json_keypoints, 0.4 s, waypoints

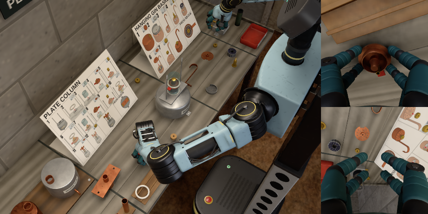R 471 -351 241, 32 -9 -94, 87 41 26, 22, tips 19 -19 131, 19 19 131, -19 19 131, -19 -19 131. L 408 306 19, 0 -1 -100, 32 95 0, 41, tips 19 29 130, 19 -28 131, -19 -28 131, -19 29 131. Base. Camera -19 843 1358, 32 -48 -82, -83 -56 0
{"right": {"points": [432.6, -340.8, 354.1, 452.8, -359.7, 235.5, 489.1, -342.6, 246.2], "thumb": [18.9, -18.8, 131.2], "index": [18.6, 18.9, 131.2], "middle": [-18.6, 18.9, 130.9], "ring": [-18.6, -18.9, 130.9]}, "left": {"points": [407.7, 307.0, 139.4, 417.7, 335.3, 19.3, 398.2, 277.3, 19.6], "thumb": [18.9, 29.0, 130.2], "index": [18.6, -28.4, 130.6], "middle": [-18.6, -28.2, 130.8], "ring": [-18.6, 28.7, 130.7]}, "base": [0.0, 0.0, 0.000]}

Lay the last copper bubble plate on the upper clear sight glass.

{"right": {"points": [432.2, -340.3, 353.7, 452.4, -359.3, 235.1, 488.9, -342.0, 245.9], "thumb": [18.8, -18.9, 131.2], "index": [18.6, 19.4, 131.4], "middle": [-18.6, 18.9, 131.1], "ring": [-18.6, -18.9, 131.1]}, "left": {"points": [392.3, 248.3, 266.6, 433.3, 266.1, 152.9, 403.7, 231.2, 146.1], "thumb": [19.0, 18.4, 127.4], "index": [18.6, -11.0, 125.5], "middle": [-18.6, -10.7, 125.7], "ring": [-18.6, 10.5, 125.6]}, "base": [0.1, 0.0, 0.000]}
